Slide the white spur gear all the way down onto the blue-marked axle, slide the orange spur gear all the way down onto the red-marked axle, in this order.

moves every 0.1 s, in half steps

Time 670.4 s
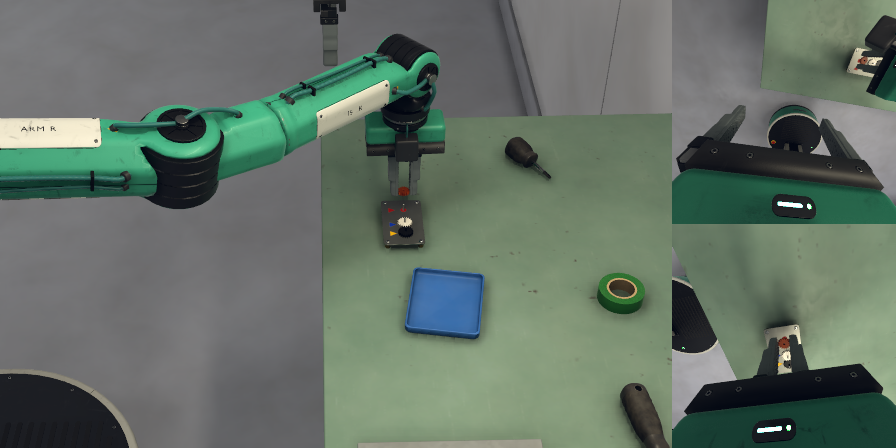C540 R521767578500600500600500503017e449703518 L495727621499600500502500400110e432710678

R496498496
hold
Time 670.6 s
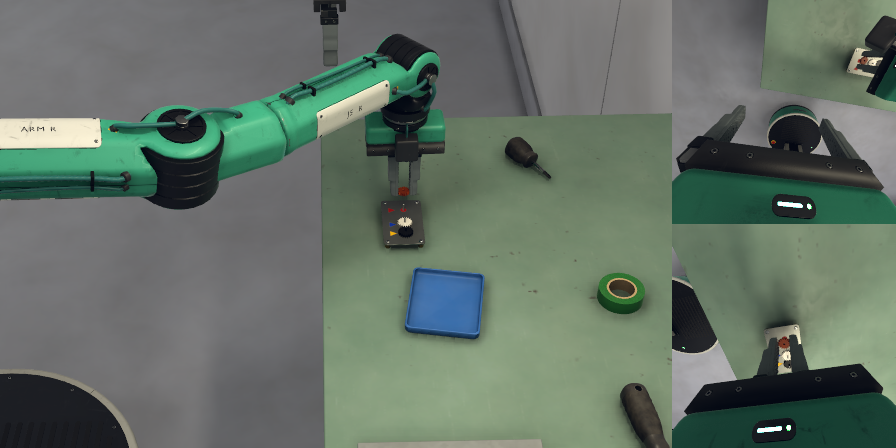C540 R521767578500600500600500503017e450703518 L495727621499600500502500400110e432710678

hold
hold
R496500494
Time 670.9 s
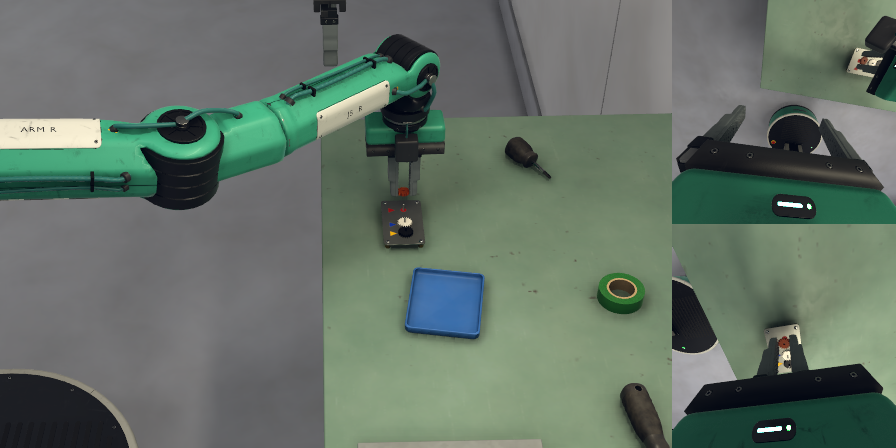C540 R521767578500600500600500503017e450703518 L495727621499600500502500400110e432710678

R495504490
R497508486
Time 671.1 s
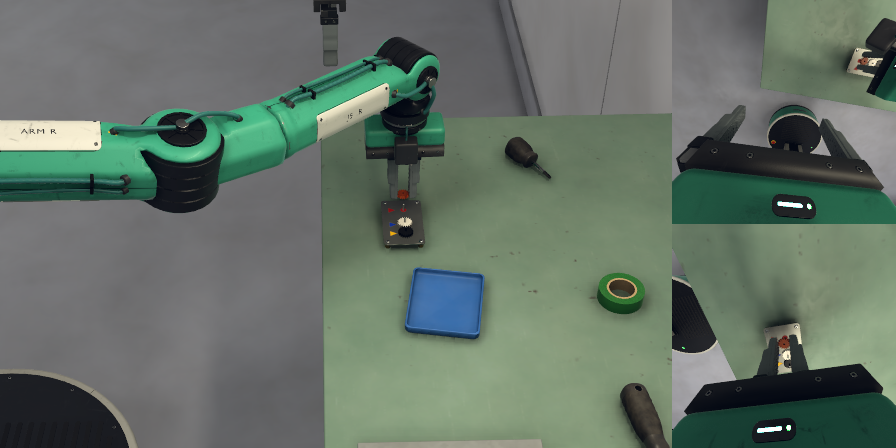C540 R521768577500600500600500503017e450703517 L495727621499600500502500400110e432710678

R497510488
R497510492
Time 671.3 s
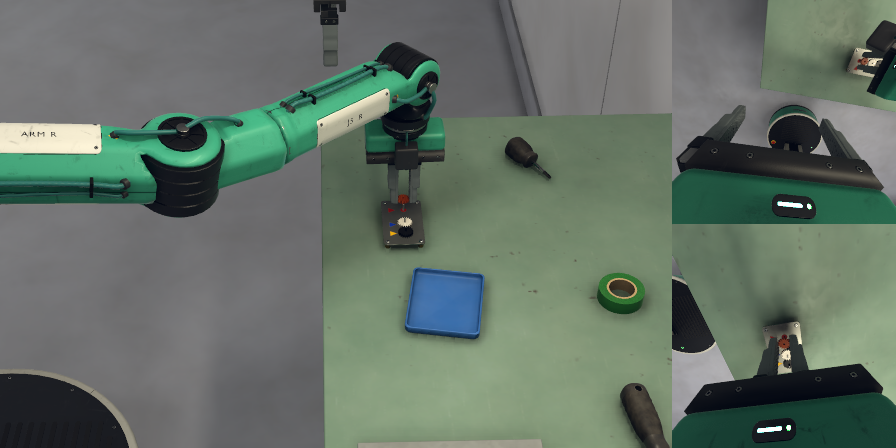C540 R521769576500600500600500503017e450704516 L495727621499600500502500400110e432710678

R498508496
R496506498
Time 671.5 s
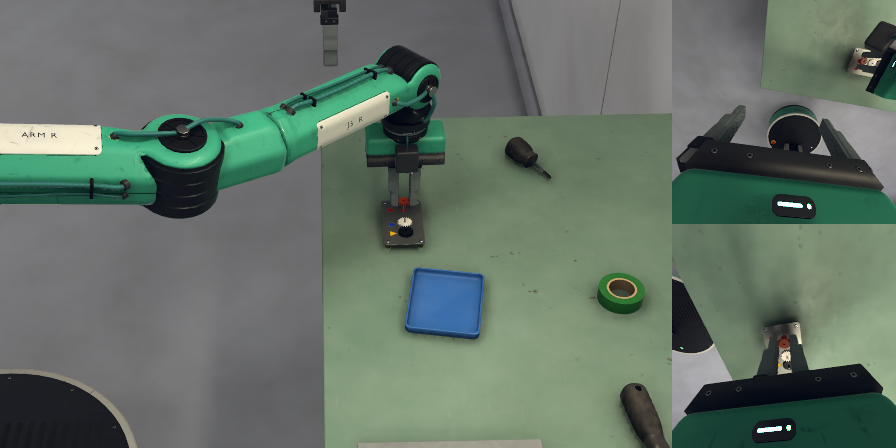C540 R521770576500600500600500503017e450705516 L495727621499600500502500400110e432710678

R496506498
hold
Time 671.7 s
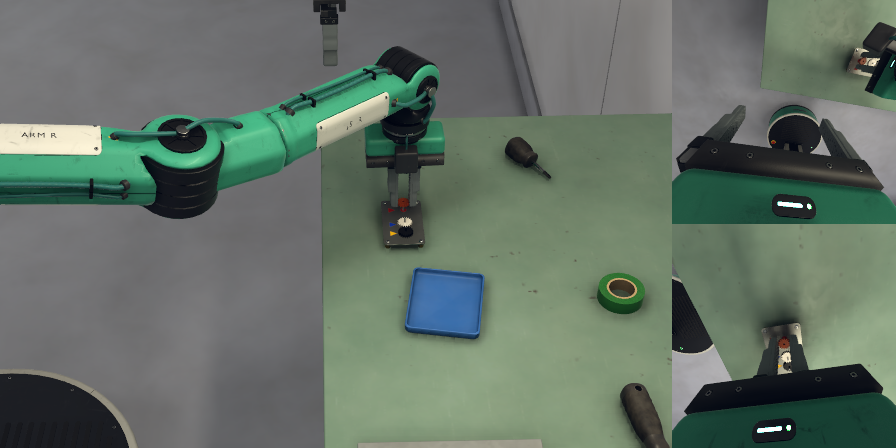C540 R521771576500600500600500503017e449705516 L495727621499600500502500400110e432710678

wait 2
R498502494
hold
